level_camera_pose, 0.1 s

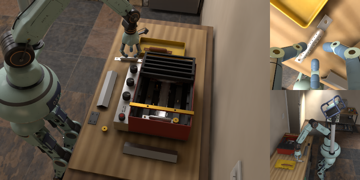R -22 1045 1104, 1 100 0, -4 0 -100, 36, tips 0 -26 147, 22 13 146, -22 13 146. Base. Camera 1954, 0 77 63, 100 0 0
R495761526501600500496500400036t500500500i500500500m500500500 B500500500

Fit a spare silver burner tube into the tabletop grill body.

R494762526501600500490500401035
